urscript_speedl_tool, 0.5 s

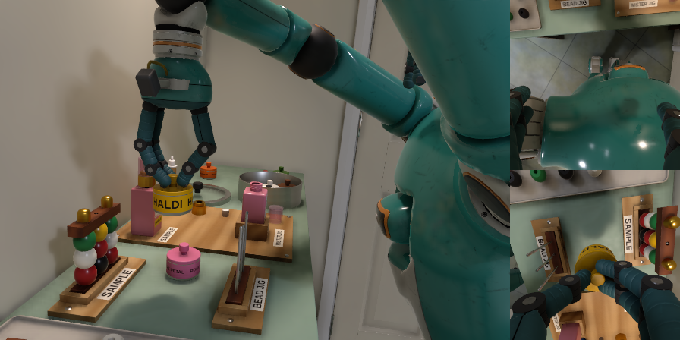R -97 122 469, 1 100 -1, -98 1 18, 4, tips 0 -11 145, 12 9 146, -12 10 147. L 214 -29 495, 1 100 -1, 24 1 97, 126, tips 0 75 145, 12 -74 147, -12 -74 147. Base. Camera 1154, 2 22 97, 100 -8 0

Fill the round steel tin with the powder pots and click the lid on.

speedl(in_tool([-0.211, -0.027, -0.072, 0.01, 0.01, -0.15]), a=5) # right
rq_move(255) # right
set_thumb([0.000, 0.000, 0.000]) # right
set_index([0.000, 0.000, 0.000]) # right
set_middle([0.000, 0.000, 0.000]) # right
speedl(in_tool([0.000, 0.000, 0.000, 0.00, 0.00, 0.00]), a=5) # left
rq_move(0) # left
set_thumb([0.000, 0.000, 0.000]) # left
set_index([0.000, 0.000, 0.000]) # left
set_middle([0.000, 0.000, 0.000]) # left
set_base([0.000, 0.000, 0.000])
